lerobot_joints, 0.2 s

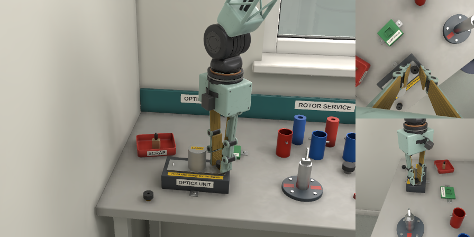R joints 45 47 99 0 34 -86, 602 -567 77, 0 0 -100, -65 76 0, 33. Torso joints 164. Base. Camera 572 499 745, 12 -88 -46, -99 -14 0
{"j1.pos": 44.8, "j2.pos": 47.1, "j3.pos": 99.2, "j4.pos": 0.4, "j5.pos": 33.8, "j6.pos": -86.0, "grip.pos": 19, "t1.pos": 164.0, "forward.pos": 0.0, "left.pos": 0.0, "turn_left.pos": 0.0}

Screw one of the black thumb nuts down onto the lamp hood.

{"j1.pos": 44.8, "j2.pos": 47.1, "j3.pos": 99.3, "j4.pos": 0.4, "j5.pos": 33.6, "j6.pos": -65.2, "grip.pos": 11, "t1.pos": 164.0, "forward.pos": -0.2, "left.pos": -0.1, "turn_left.pos": 0.0}
